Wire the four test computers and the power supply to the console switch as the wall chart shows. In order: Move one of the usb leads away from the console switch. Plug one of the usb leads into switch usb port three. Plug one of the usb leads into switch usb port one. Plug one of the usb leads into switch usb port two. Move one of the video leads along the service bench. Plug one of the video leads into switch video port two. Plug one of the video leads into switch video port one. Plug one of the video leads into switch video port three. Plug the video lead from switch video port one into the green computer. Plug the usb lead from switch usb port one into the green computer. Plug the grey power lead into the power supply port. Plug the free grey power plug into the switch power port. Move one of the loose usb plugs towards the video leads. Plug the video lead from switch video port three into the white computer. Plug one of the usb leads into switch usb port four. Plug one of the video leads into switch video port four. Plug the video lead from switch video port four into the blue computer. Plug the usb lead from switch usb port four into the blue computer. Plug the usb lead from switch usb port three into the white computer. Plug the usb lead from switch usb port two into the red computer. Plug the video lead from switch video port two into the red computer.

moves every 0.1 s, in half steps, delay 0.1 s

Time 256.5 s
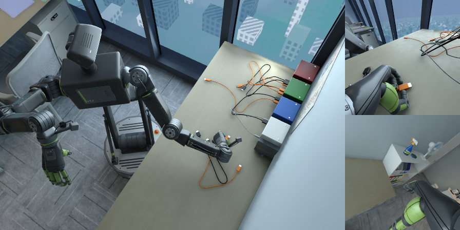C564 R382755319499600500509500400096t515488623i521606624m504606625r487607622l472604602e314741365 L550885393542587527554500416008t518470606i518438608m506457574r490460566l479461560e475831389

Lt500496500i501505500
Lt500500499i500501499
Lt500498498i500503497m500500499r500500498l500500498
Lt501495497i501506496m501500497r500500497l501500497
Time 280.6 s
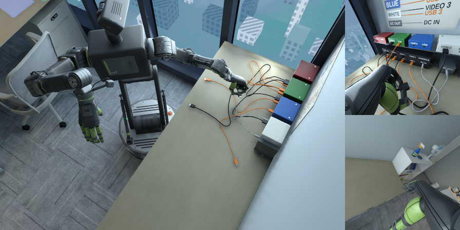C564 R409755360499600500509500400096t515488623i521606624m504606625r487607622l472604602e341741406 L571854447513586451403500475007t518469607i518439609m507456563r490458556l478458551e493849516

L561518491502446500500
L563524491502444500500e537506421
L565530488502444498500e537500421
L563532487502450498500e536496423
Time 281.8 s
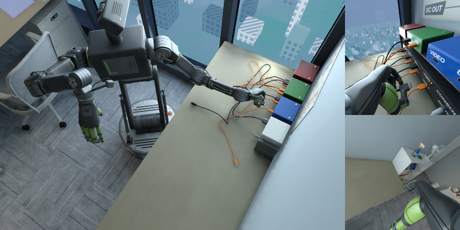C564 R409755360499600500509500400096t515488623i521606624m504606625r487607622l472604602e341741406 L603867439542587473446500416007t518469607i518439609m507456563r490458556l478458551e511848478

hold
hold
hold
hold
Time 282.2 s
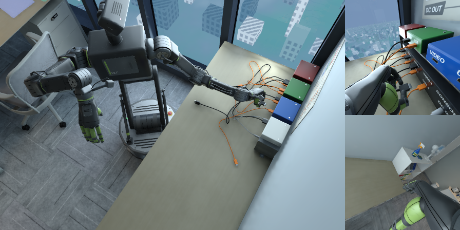C564 R409755360499600500509500400096t515488623i521606624m504606625r487607622l472604602e341741406 L604867439542587473446500416007t517469608i518439609m507455563r490457556l478458551e512848478

hold
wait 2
L496496502
hold
L498496502
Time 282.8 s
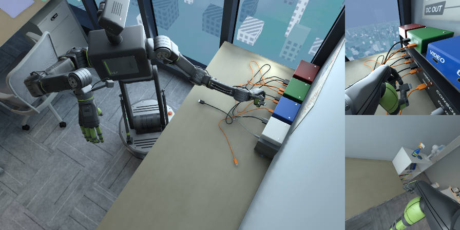C564 R409755360499600500509500400096t515488623i521606624m504606625r487607622l472604602e341741406 L603867439542587473446500416007t517469608i518439609m507455563r490457556l478458551e511848478

hold
L500496500
L511500493496498498500
L527504486494494497500
L533504483494494497500
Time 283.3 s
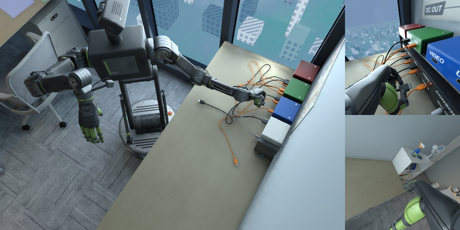C564 R409755360499600500509500400096t515488623i521606624m504606625r487607622l472604602e341741406 L605868439543586473446500416007t517469608i518439609m507455563r490457556l478458551e512847477

L533502481496496498500
L527500484498496498500
L519498490
L513496493
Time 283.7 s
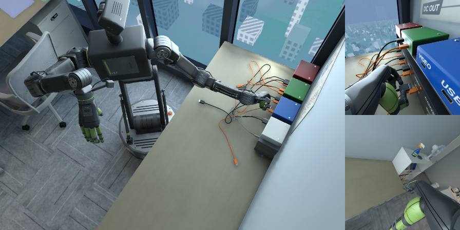C564 R409755360499600500509500400096t515488623i521606624m504606625r487607622l472604602e341741406 L612869435545585472450498413007t517469608i518439609m507455563r490457556l478458551e516844471

L508494495
L504496498
hold
hold
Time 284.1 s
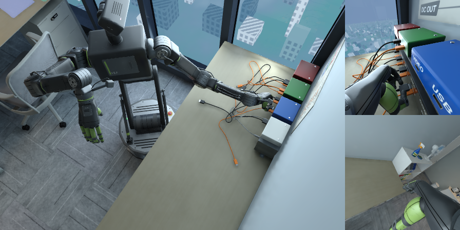C564 R409755360499600500509500400096t515488623i521606624m504606625r487607622l472604602e341741406 L614869433545585472450498413007t517469608i518439609m507455563r490457556l478458551e518842469

hold
L500496500498500498500
L504498498
L504498498498500498500
L504496498
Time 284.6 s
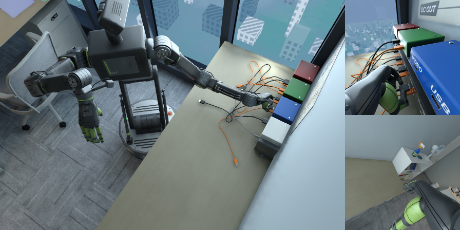C564 R409755360499600500509500400096t515488623i521606624m504606625r487607622l472604602e341741406 L615869433546584471450498413007t517469608i518439609m507455563r490457556l478458551e518841469

L504496496
L506496496
hold
hold
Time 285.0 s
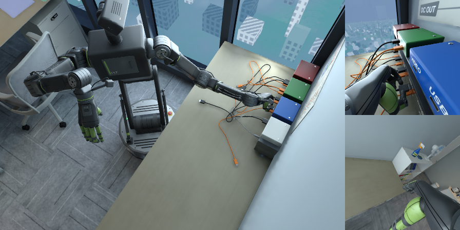C564 R409755360499600500509500400096t515488623i521606624m504606625r487607622l472604602e341741406 L616869433546584471451497413007t515469607i518439609m507455563r490457556l478458551e518841468

hold
Lt504482489i504520487
hold
L496496500
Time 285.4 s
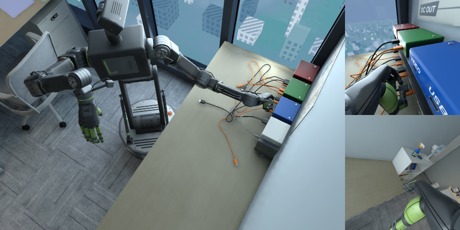C564 R409755360499600500509500400096t515488623i521606624m504606625r487607622l472604602e341741406 L616869432546584471451497413007t514469608i518439609m507455563r490457556l478458551e518841468

L490496505
L489498507500500496500
L492496505497500494500
hold
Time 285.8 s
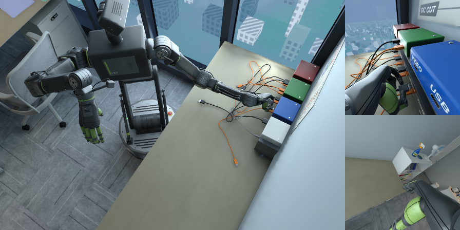C564 R409755359499600500509501400096t515488623i521606624m504606625r487607622l472604602e341741406 L615869432547583471450498413007t515469607i519439609m507455563r490457556l478458551e517842469

hold
Lt505482489
hold
hold
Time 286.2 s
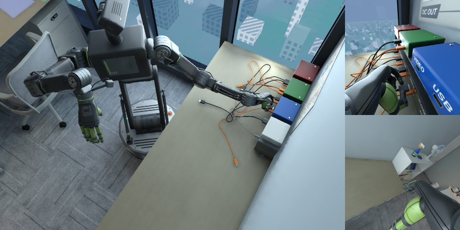C564 R409755360499600500509500400096t515488623i521606624m504606625r487607622l472604602e341741406 L615869433549582470450498413007t515469607i519439609m507455563r490457556l478458551e517843470

hold
hold
L496494500
L496494500
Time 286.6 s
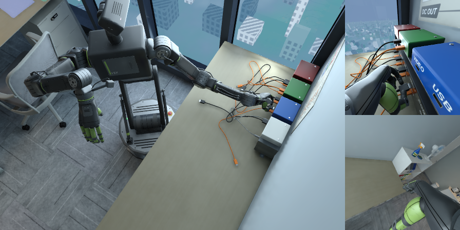C564 R409755360499600500509500400096t515488623i521606624m504606625r487607622l472604602e341741406 L615869433549582470450498413007t517469608i519440609m507455563r490457556l478458551e517843470

L498494500
L500496500
L504496498
L504496498
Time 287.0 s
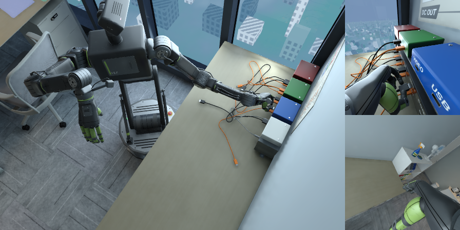C564 R409755360499600500509500400096t515488623i521606624m504606625r487607622l472604602e341741406 L615868432548582470450498413007t517469608i519440609m507455563r490457556l478458551e517843470

L504496498
L504496498500500500500
hold
Lt503481488i503519488
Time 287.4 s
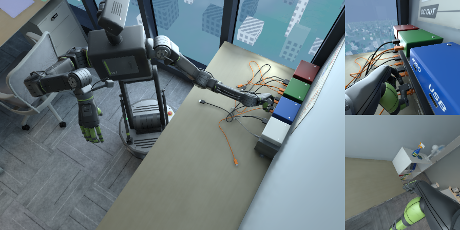C564 R409755360499600500509500400096t515488623i521606624m504606625r487607622l472604602e341741406 L615868432548582470450498413007t517469608i519440609m507455563r490457556l478458551e517842469

hold
hold
hold
hold
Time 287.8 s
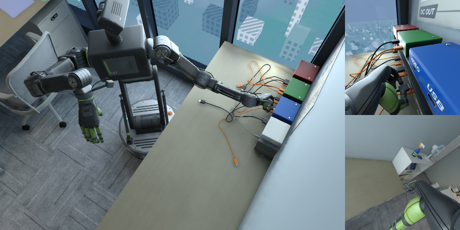C564 R409755360499600500509500400096t515488623i521606624m504606625r487607622l472604602e341741406 L616868431548582470450498413007t517469608i518439609m507455563r490457556l478458551e518842468

L504496504500506500500t504478486i505521486
L506496503500510500500t504476484i505523484
L508494499
L510496497500500498500
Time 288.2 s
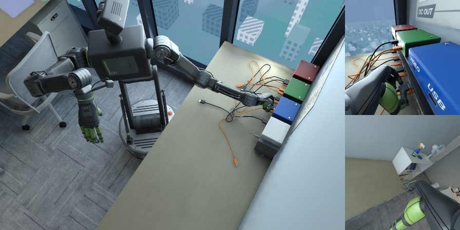C564 R409755360499600500509500400096t515488623i521606624m504606625r487607622l472604602e341741406 L616868432547583469447498415007t517469608i518439609m507455563r490457556l478458551e518842470

L511496493500496498500i505524483
L513496491500494500500
L515496491498496500500
L517496489
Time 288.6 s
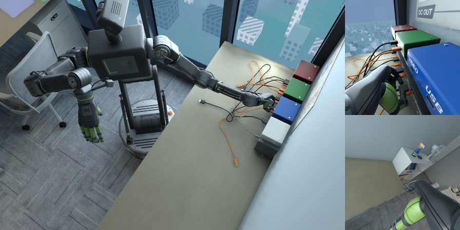C564 R409755360499600500509500400096t515488623i521606624m504606625r487607622l472604602e341741406 L617868431547583470449498414007t515469607i518439609m507455563r490457556l478458551e519840468

L515496491
L513496491500500498500
hold
L511498493
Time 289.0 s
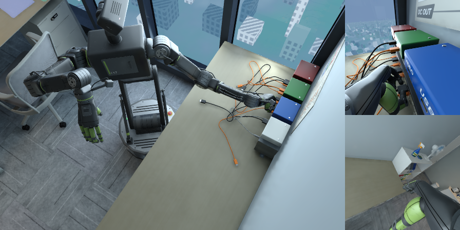C564 R408755360500600500509500400096t515488623i521606624m504606625r487607622l472604602e341741406 L618868430548583470450498413007t515469607i518439609m507455563r490457556l478458551e520839466

L511498493
hold
Lt504481490i504520488
L504498498t501493497i501507497
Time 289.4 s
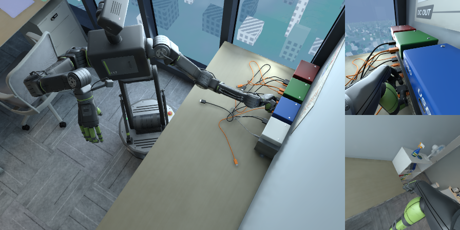C564 R408755360499600500509500400096t515488623i521606624m504606625r487607622l472604602e341741406 L619868430548583470450498413007t515469607i518439609m507455563r490457556l478458551e520839466

L502498500t500501500i500499500
L500500500t500504500i500497500
Lt500506500i500495500
Lt501511501i499488499m500501505r500502503l500502503
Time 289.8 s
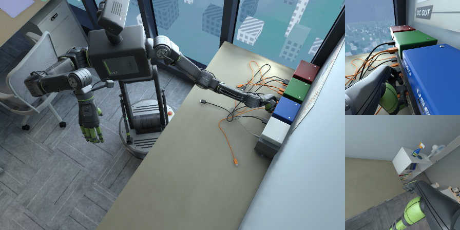C564 R409755360499600500509500400096t515488623i521606624m504606625r487607622l472604602e341741406 L619868430548582470449498414008t515470607i518438609m507455563r490457556l478458551e520839466

L494492504t502506500i499491498m500502507r500501503l500501503
L491486507t502503499i499495498m500502507r500502507l501502506e503500510
L487478509t501499499m500500506l501501503
L475462516i500501500m500500505r500500504l501502504
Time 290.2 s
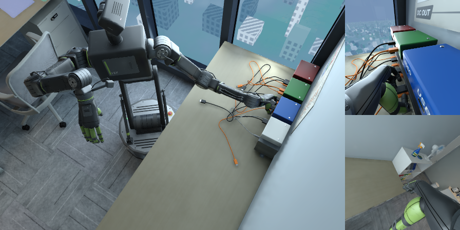C564 R409755360499600500509500400096t515488623i521606624m504606625r487607622l472604602e341741406 L618867430548582470450498414021t516478607i517428608m507457569r490459560l478459554e520839467

L464452523500502500500r500500502l501501503
L456454524504518506500r500500502
L452464522509536511500l500500502
L454472520511550515500r500500501
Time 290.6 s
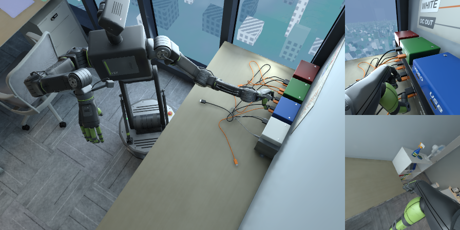C564 R409755360499600500509500400096t515488623i521606624m504606625r487607622l472604602e341741406 L612859434545583468445498416020t516477607i517429608m507457574r490459564l479461559e517843473

L455480516513558515500e498502566
L457484512517560515500e504494566
L459486510519562512500r500501501
L460486507521562510500
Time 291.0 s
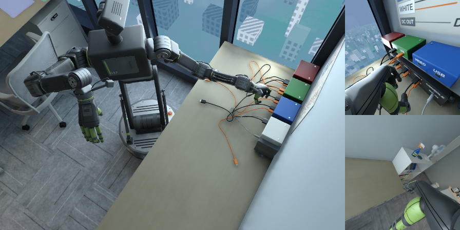C564 R409755360499600500509500400096t515488623i521606624m504606625r487607622l472604602e341741406 L601855437523591465417499445019t516477607i517429608m507457574r490459565l479461560e516844487

L462488507521560506500
L460488507520562504500
L460490507522562502500
L458492508520562500500e504478550
